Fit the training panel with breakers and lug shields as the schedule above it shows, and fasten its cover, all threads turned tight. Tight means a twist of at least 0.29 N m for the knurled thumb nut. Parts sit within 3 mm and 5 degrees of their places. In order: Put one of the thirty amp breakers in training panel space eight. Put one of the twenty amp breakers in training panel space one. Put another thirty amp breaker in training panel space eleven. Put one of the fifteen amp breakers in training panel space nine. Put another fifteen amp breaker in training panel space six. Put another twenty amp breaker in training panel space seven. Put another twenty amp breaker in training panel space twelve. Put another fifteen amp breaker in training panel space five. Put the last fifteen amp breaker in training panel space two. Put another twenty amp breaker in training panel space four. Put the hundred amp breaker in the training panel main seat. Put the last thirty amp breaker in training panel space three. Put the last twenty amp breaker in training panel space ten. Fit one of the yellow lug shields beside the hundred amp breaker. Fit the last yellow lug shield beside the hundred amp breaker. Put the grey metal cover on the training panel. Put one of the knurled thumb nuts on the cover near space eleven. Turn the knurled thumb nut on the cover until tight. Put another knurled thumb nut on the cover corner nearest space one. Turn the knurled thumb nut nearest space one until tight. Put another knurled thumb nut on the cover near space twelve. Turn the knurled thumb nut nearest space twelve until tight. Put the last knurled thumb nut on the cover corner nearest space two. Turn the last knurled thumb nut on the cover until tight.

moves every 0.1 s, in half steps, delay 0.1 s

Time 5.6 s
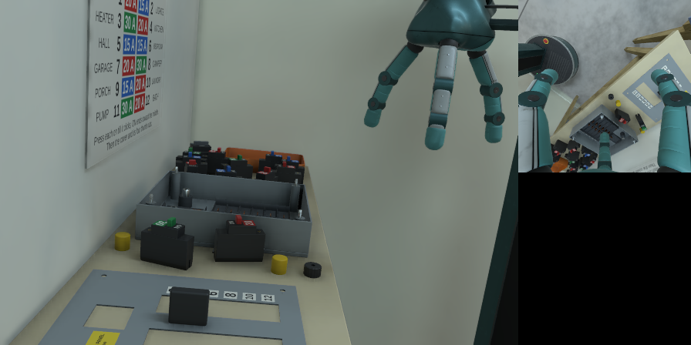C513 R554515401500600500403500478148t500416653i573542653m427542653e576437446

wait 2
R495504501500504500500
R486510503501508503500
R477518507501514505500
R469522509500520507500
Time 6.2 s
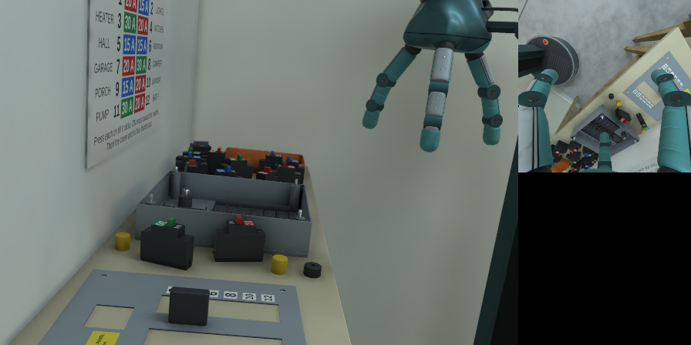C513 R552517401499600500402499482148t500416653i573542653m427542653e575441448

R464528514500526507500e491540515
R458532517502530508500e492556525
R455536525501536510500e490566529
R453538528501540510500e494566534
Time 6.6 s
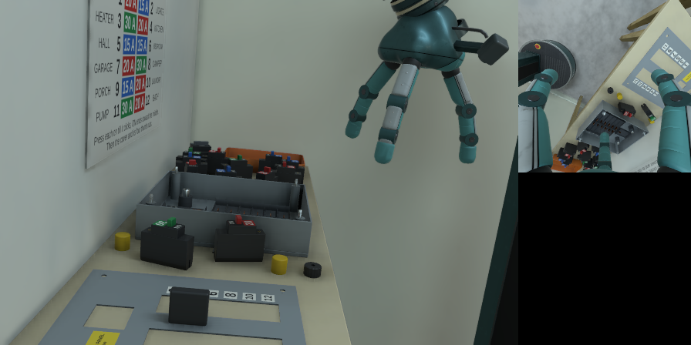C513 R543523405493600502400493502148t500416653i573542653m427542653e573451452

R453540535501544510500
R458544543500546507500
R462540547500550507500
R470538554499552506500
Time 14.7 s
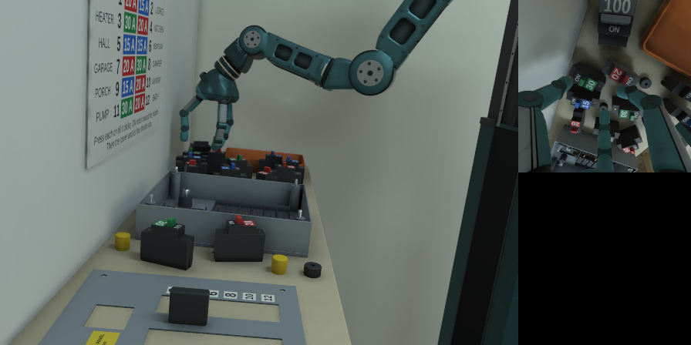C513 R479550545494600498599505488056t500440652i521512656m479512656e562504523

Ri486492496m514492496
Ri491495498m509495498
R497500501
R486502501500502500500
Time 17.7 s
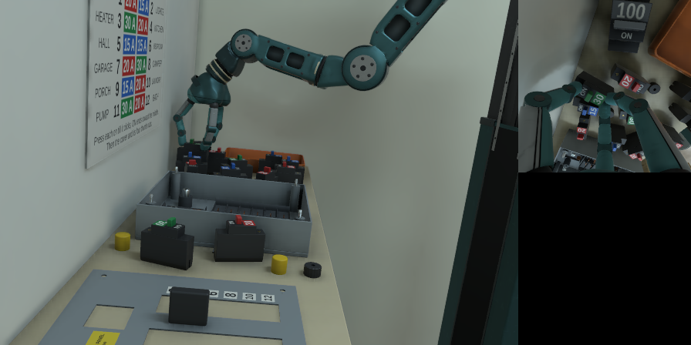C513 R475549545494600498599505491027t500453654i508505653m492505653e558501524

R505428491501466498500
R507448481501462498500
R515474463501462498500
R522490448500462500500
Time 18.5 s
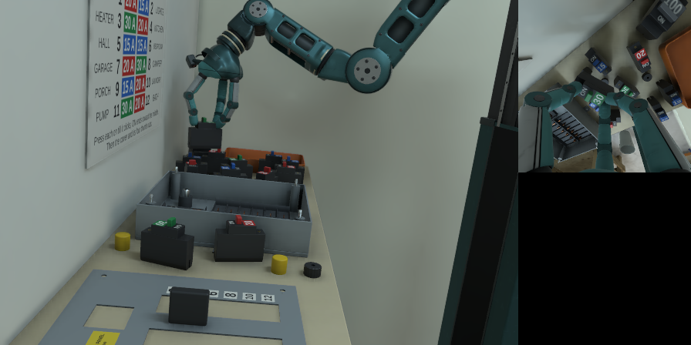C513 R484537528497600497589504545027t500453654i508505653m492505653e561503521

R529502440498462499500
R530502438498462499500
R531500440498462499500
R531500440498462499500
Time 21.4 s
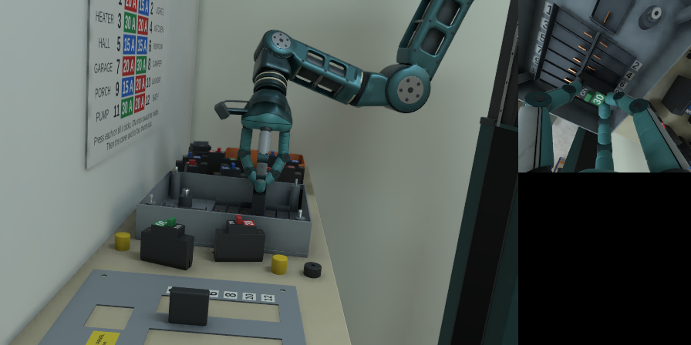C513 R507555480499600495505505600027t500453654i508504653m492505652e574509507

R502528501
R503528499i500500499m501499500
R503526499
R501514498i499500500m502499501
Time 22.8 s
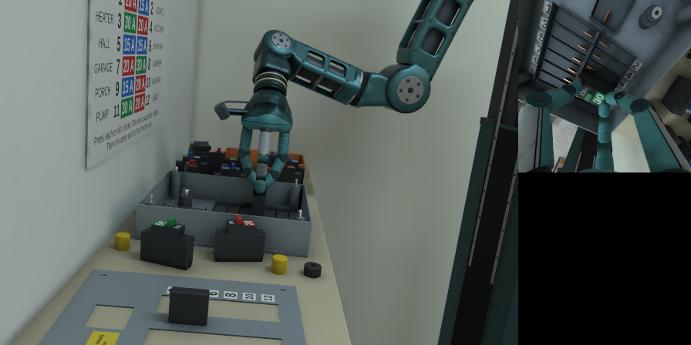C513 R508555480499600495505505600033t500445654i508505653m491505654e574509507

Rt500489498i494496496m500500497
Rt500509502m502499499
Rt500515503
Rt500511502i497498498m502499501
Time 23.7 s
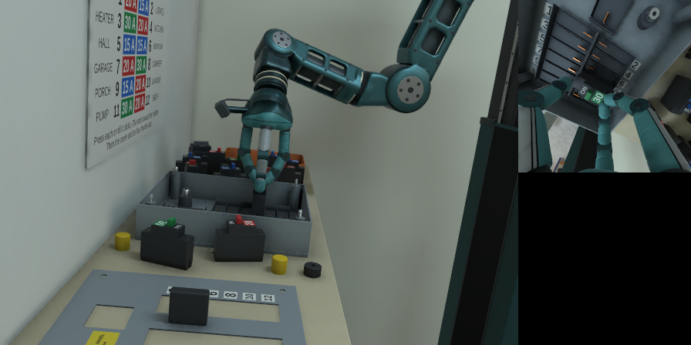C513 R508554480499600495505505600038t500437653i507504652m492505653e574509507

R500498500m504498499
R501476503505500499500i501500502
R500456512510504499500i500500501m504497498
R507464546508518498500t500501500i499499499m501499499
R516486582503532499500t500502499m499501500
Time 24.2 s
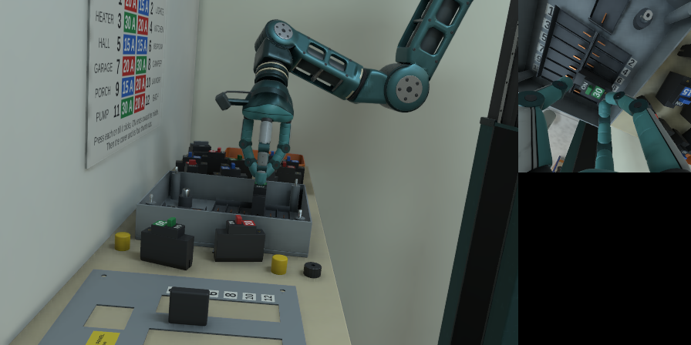C513 R508548482499600499507501600036t500438653i509505654m495503652e573509508

R521498598500538500500
R520502600498538499500
R519508597498538499500t500501500
R518512592500538500500
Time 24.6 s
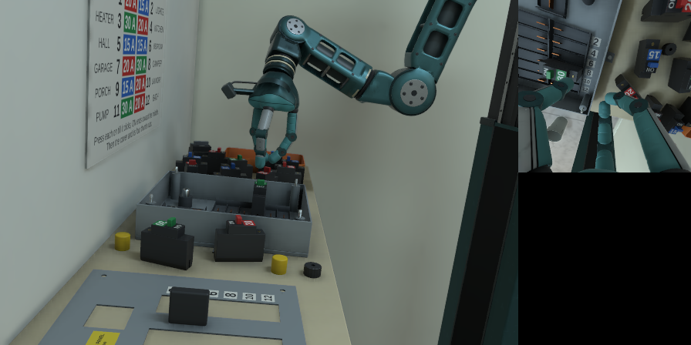C513 R512548503499600498535502594036t500440652i508505653m493504652e581511513

R514514571502530501500
R508514549502520501500
R505510526500510500500
R503506511500504500500
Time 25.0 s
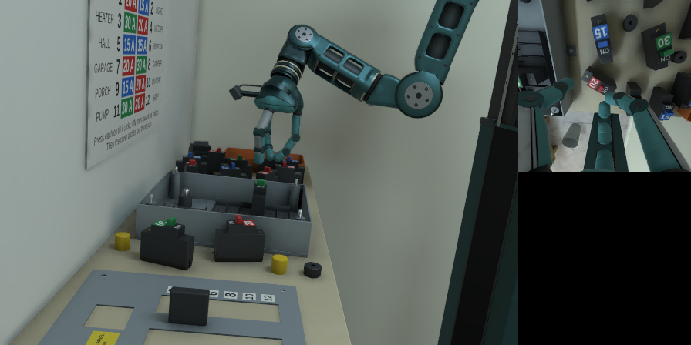C513 R515551517499600498552502585035t500440652i508505653m493504652e585512514

hold
hold
hold
R500516500
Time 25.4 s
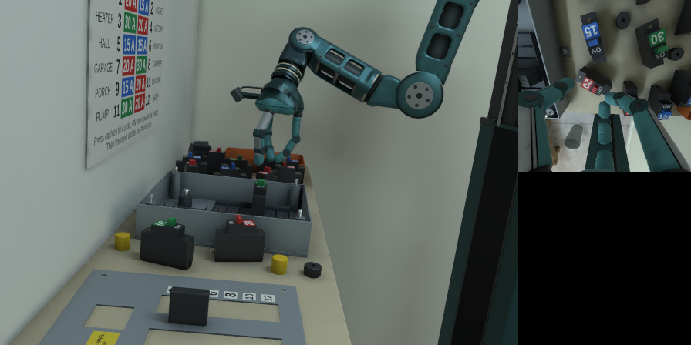C513 R515551518499600498553502585035t500440652i508505653m493504652e585512514

R499532502
R498536499500502500500
R498530496
R498518496
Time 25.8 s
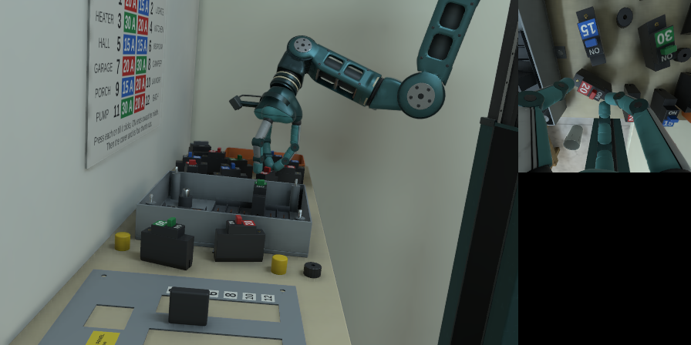C513 R514557518499600498554502584035t500440652i508505653m493504652e586512514

hold
Ri499500499
hold
hold
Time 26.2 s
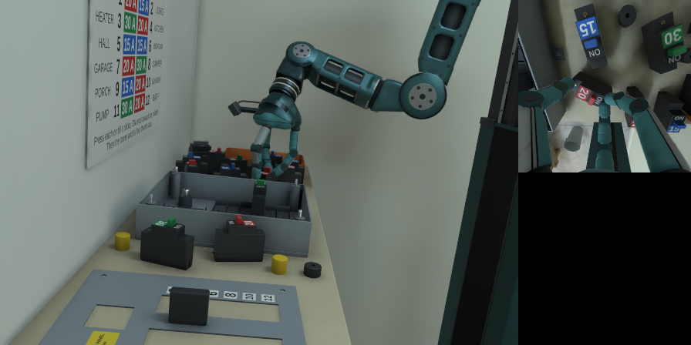C513 R514558517499600498554502584035t500440652i508504653m493504653e587512514

Rt500513500
Rt500519500
hold
Rt500515499i499500500
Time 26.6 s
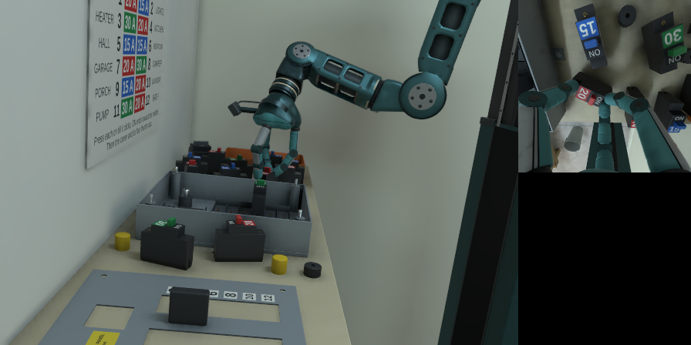C513 R514558517499600498554502584028t500451653i508504652m492504653e587512514

Rt500521497
Ri498499500m502499499
Ri497498500m503498499
Ri496498499m505497498
Ri496497498m506496497
hold
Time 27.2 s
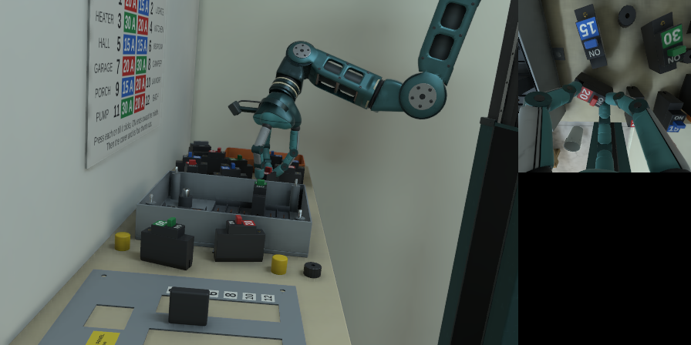C513 R514558517499600498554502584027t500453654i508504653m492505653e587512514

hold
R501476498
R501448498500498500500
R497420501500494500500
R496406495500490500500
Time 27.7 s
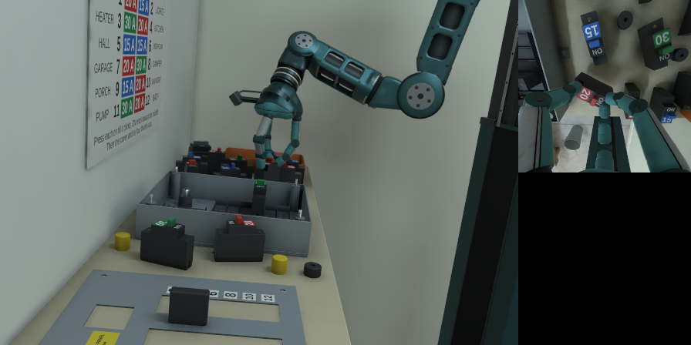C513 R514548517499600498552502585028t500453654i508505653m492505653e584512515

R484418467500484500500
R472444437501476498500
R461474416501476498500
R457494404498478499500
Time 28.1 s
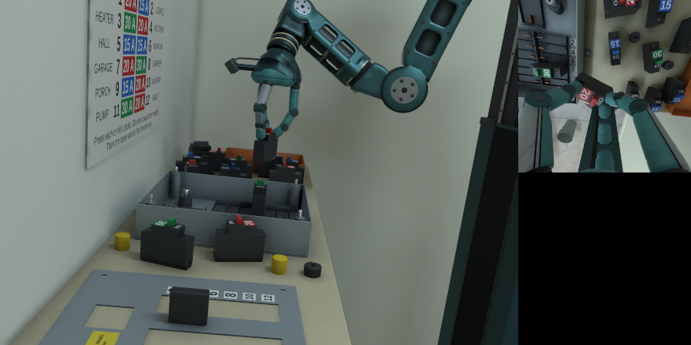C513 R509536506499600499539501592028t500453654i508505653m492505653e574509514

R454502401498478499500
R456502402499478502500
R455500403499478502500
R455500403497478501500
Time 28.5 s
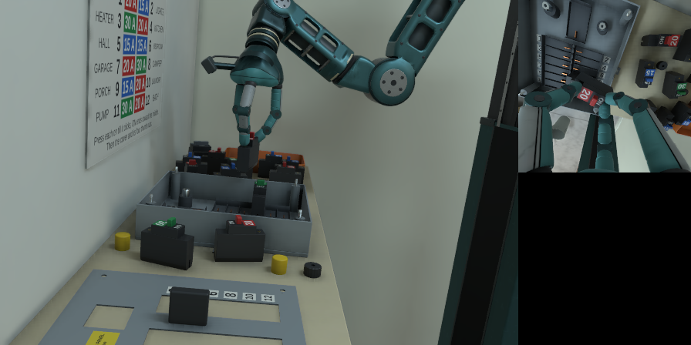C513 R499536484500600499523501597028t500453654i508505653m492505653e564505507

R455500403497478501500
R459502408499480502500
R469502428499484502500
R479500453497488501500
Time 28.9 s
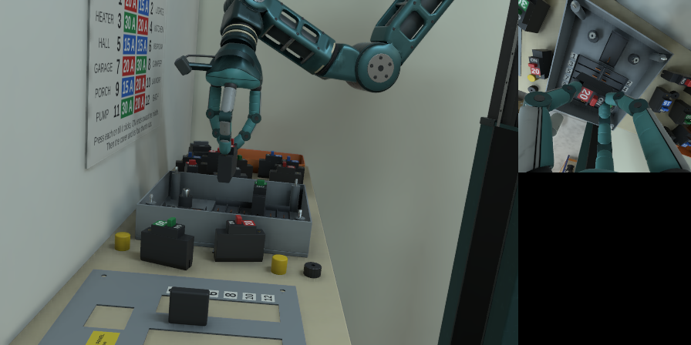C513 R491537465500600499508501600028t500453654i508505653m492505653e553499499

R488498477
R493498491499498502500
hold
hold
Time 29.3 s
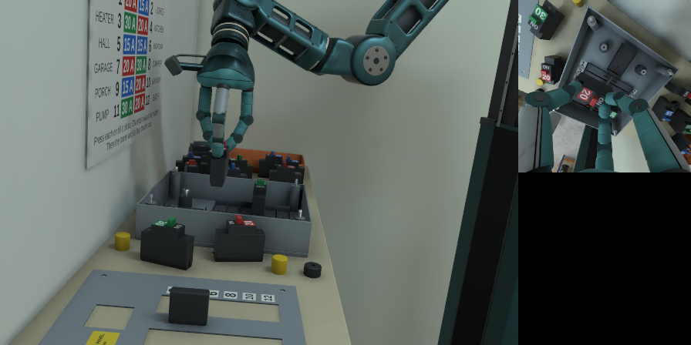C513 R489537462500600498505502600028t500453654i508505653m492505653e551497497

hold
R498518499
R498538499503502499500
R498552499
R500554500
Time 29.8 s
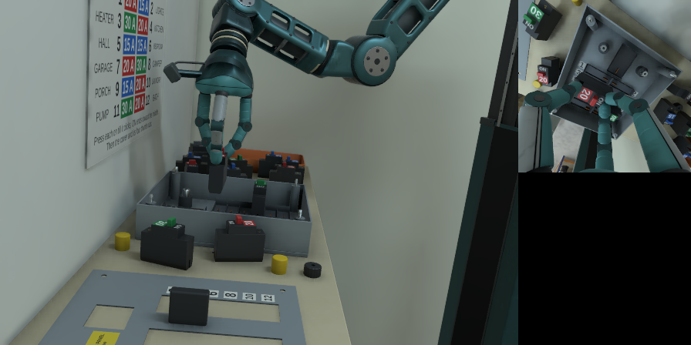C513 R489542462500600500506500600028t500453654i508505653m492505653e552498497

R501550498
R501542498
R500530500
R502524501
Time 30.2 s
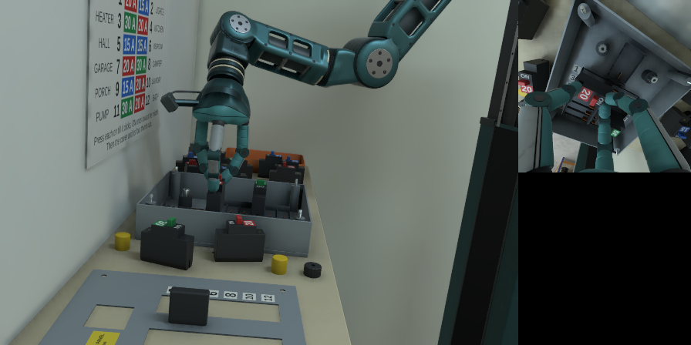C513 R489553461500600500506500600028t500453654i508505653m492505653e553499497

R500522500
R500522500
R502526501i499500499m501499499
R502532501m502499499
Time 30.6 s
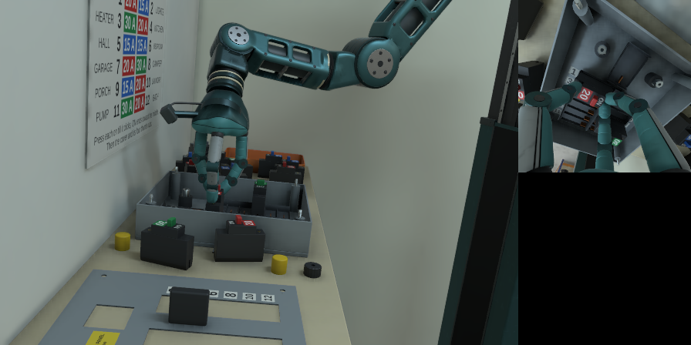C513 R488555461499600499506501600027t500453653i508505653m492505653e553498497

R502532501i498499498
R502528501m503498499
R500516500i497498499m502499500
R500502500
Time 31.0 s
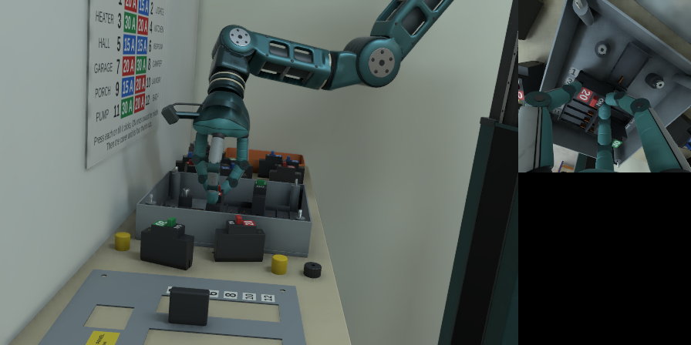C513 R489556461499600498506502600028t500453653i508505652m492505652e553499497

R500496500
R502494501
R502492501i498499500
Ri497498499
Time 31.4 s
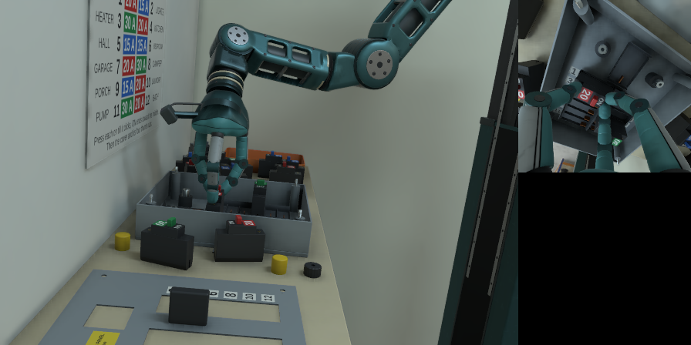C513 R489555461500600499506501600028t500453654i508505653m491505653e553499497

Ri496498498
Ri495497497
Rt500494500i494497496
Rt500469497i493496496m504498498
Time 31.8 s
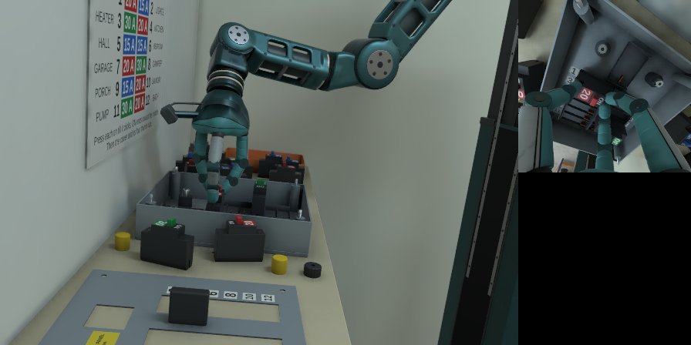C513 R489555461500600500506500600029t500452654i508505653m491505653e553499497

Rt500468496i493496495m506497497
R501498498t500474495m507496496
Rt500502500i497498498m503498499
Rt500513502i500500501m501499499
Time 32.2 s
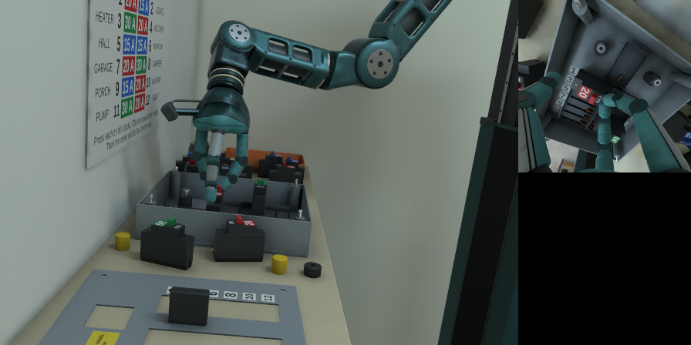C513 R489554462500600499506501600046t500422650i506503651m493504653e553499497

Rt500516503i501501501m501500500
hold
Ri502501501
Rt500502500i502501502
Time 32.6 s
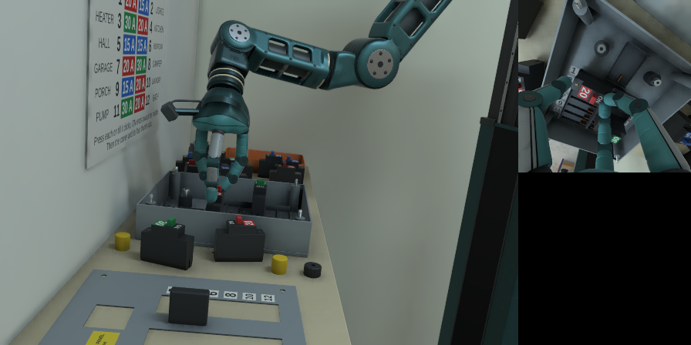C513 R489554462500600499506501600037t500438653i508505653m492504653e553499497

Ri502501502m502499499
Rm502499498
Ri500500499
R501498498i498499498m502499498
R501478503
R501458510502504501500i497498498m502499500
R504462540502516501500i498499499m501500501
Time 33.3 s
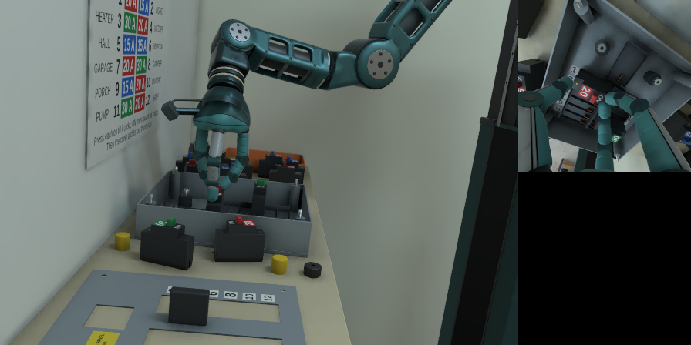C513 R489551462500600499506501600036t500438653i508505653m493504651e554499497

R512480570500528500500i499499500m500500501
R516494586500536500500
R515498588500536500500
R513500587500536500500
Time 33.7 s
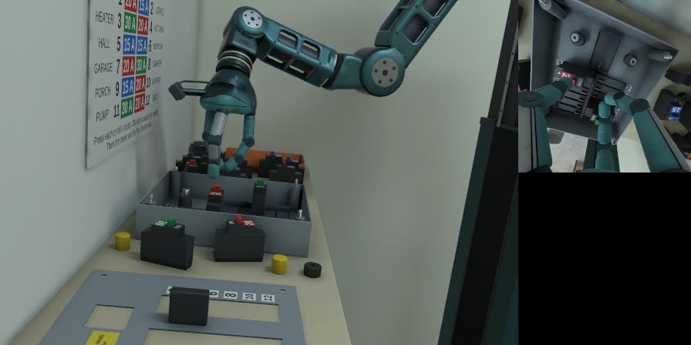C513 R491547477499600500528501596036t500438653i508505653m493504653e561504505

R514502585500536500500
R514504585501538498500
R514502585501536498500
R514500585500536500500
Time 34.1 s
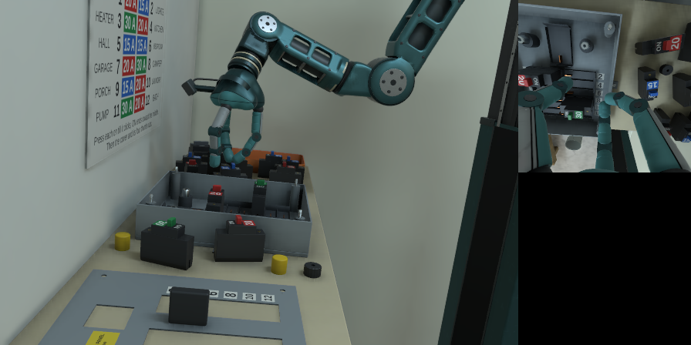C513 R494548495499600499553501585036t500438653i508505653m493504653e568507511

R513502587502536501500
R513502587502536501500
R514500585500536500500
R514502585500538500500
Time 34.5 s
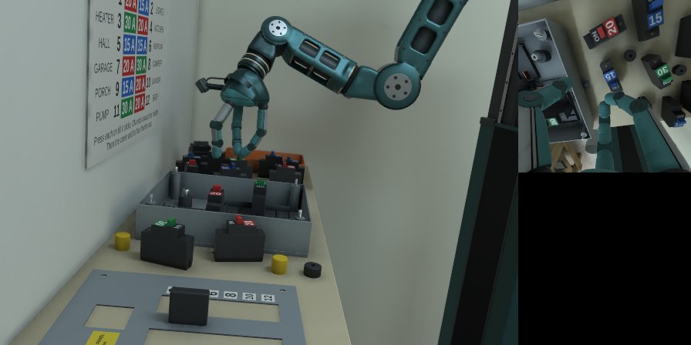C513 R497548514498600499574502568036t500438653i508505653m493504653e574509515

R514502585500538500500
R514506583500536500500
R514512578502532501500
R511514560502526501500
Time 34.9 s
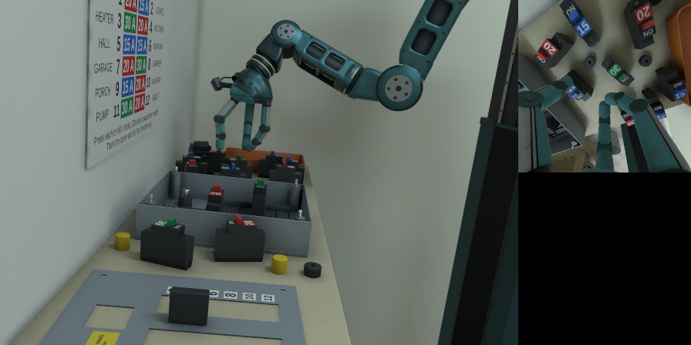C513 R500549533498600499589502545036t500438653i508505653m493504653e577510519

R507512539500518500500
R503508518
R500504507502504501500
hold
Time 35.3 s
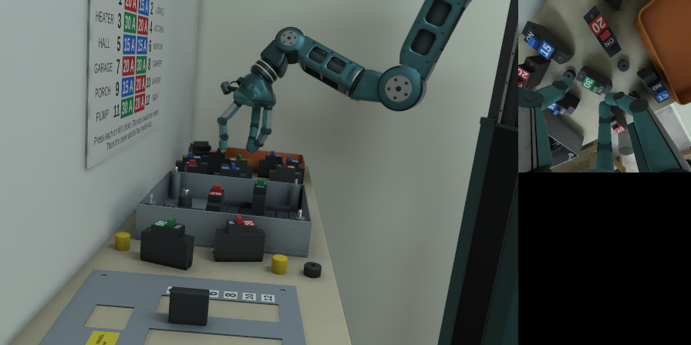C513 R502551540498600499594502535036t500438653i508505653m493504653e578510520

hold
hold
R500516500
R500532500
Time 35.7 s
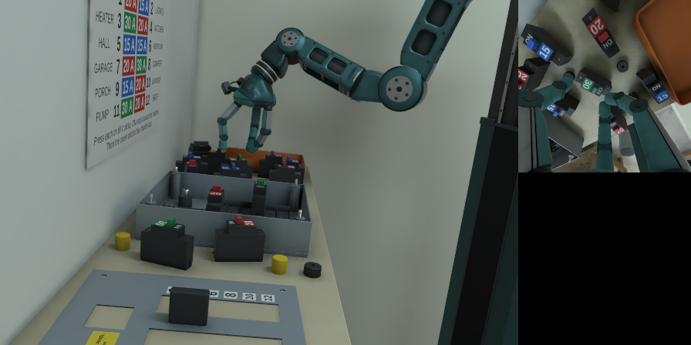C513 R502551540497600500594503534036t500438653i508505653m493504653e578510520

R498536499
R495530497
R497518498
R498506499500500500500
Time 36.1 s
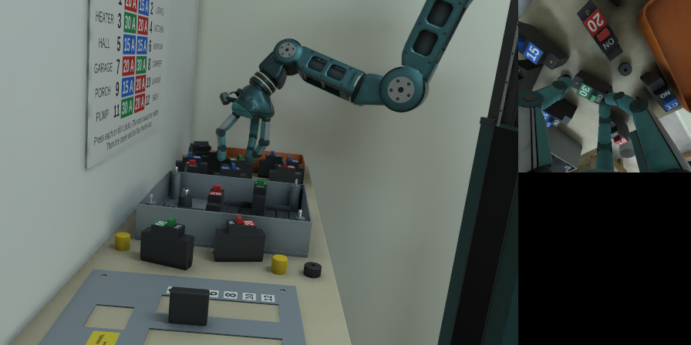C513 R501558540498600500594502534036t500438653i508505653m493504653e579510519

R500500500
Ri500500499
hold
hold
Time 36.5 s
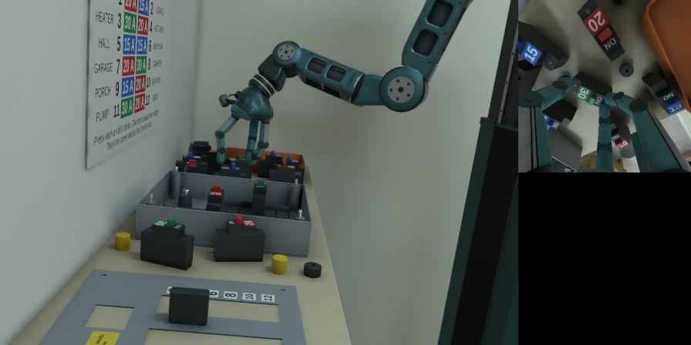C513 R501558540498600500594502534036t500438653i508504653m493504653e578510519

Rt500514500i499500500
Rt500521500
hold
Rt500515499
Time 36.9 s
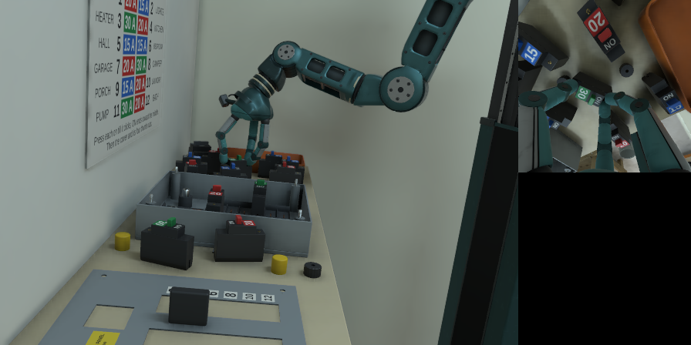C513 R501558540498600500594502534029t500451653i508505653m492504653e578510519

Rt500521496
Rt500527494i497499499m502499498
Rt500532492i496498499m503498498
Rt500534490i495497498m504497497
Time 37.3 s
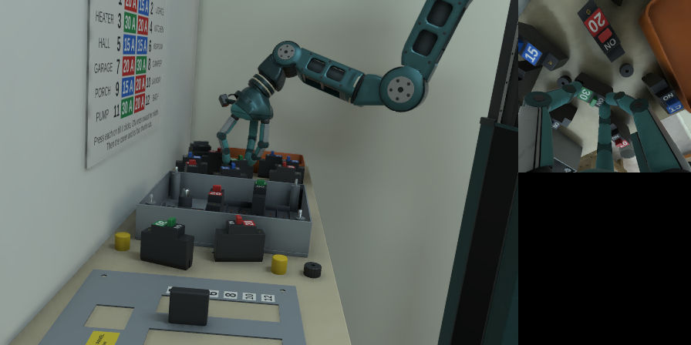C513 R501558540498600500594502534028t500454653i508505653m491505653e578510519

Ri494497497m506496496
hold
hold
R500476500
R500446500500498500500
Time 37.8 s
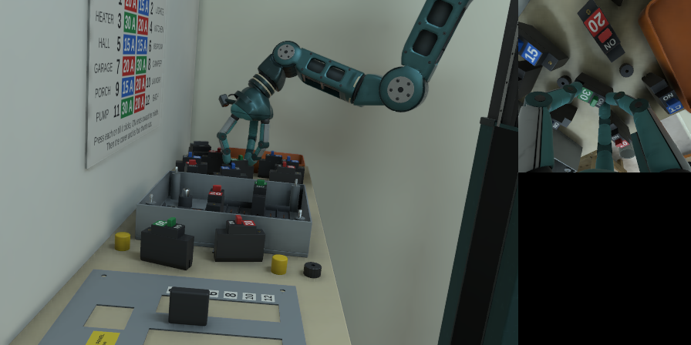C513 R501557540498600499594502534028t500454653i508505653m491505653e578510519

R499414502500490500500
R500400496500480500500
R505418473500472500500
R511450446499466497500
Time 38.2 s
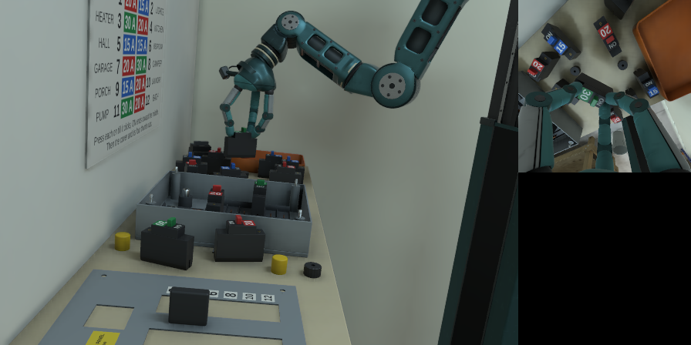C513 R501539538497600500589502546028t500454653i508505653m491505653e573508521

R518476420499462497500
R521492403500460500500
R523500395500460500500
R523502395498462499500
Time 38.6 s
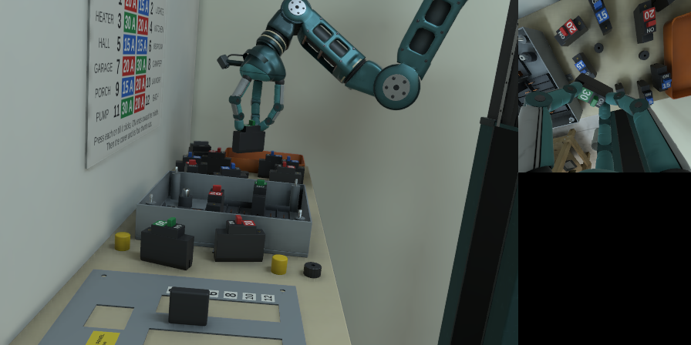C513 R506536518498600500572501570028t500454653i508505653m491505653e575510516

R522502397498462499500
R524502398498462499500
R524500398498462499500
R522500397498462499500
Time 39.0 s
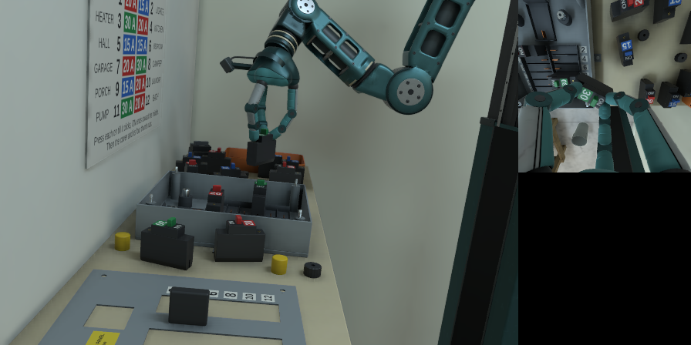C513 R511536496499600499549501587028t500454653i508505653m491505653e578510510

R522500397497462501500
R524502398497462501500
R523502399498462499500
R521500403498464499500
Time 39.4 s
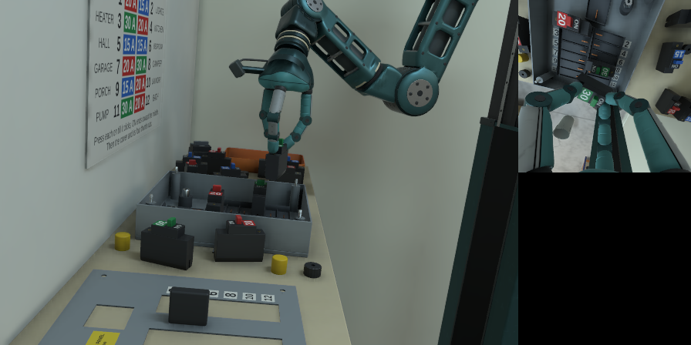C513 R516537473500600499522501598028t500454653i508505653m491505653e577510504

R515500423498472499500
R512500444497480501500
R506498471497488501500
R502498489
